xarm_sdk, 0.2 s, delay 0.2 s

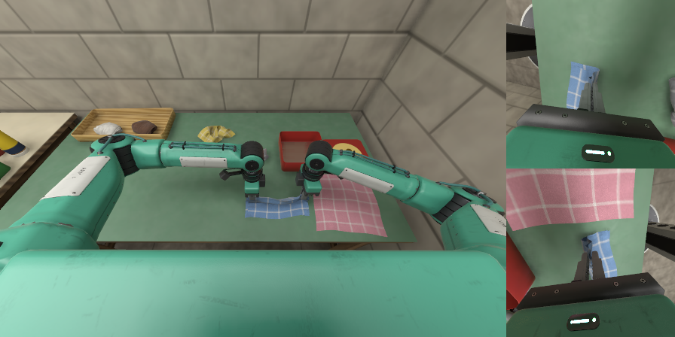R 425 -196 64, -13 0 -99, -99 0 13, 8. L 419 4 65, -15 0 -99, 99 0 -15, 2. Base. Head 0 54. Camera 128 -1 660, 58 0 -81, 0 -100 0
right.set_servo_cartesian([425.2, -196.3, 63.8, 172.3, 0.0, -90.1])
right.set_gripper_position(59)
left.set_servo_cartesian([418.9, 3.7, 65.3, -171.6, 0.0, 90.2])
left.set_gripper_position(16)
base.move(0.0, 0.0, 0.0)
head.move(0.1, 54.3)

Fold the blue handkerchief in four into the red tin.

right.set_servo_cartesian([446.0, -193.7, 44.6, 167.3, 0.1, -90.1])
right.set_gripper_position(33)
left.set_servo_cartesian([439.3, 1.0, 45.3, -166.8, 0.2, 90.2])
left.set_gripper_position(0)
base.move(0.0, 0.2, 0.0)
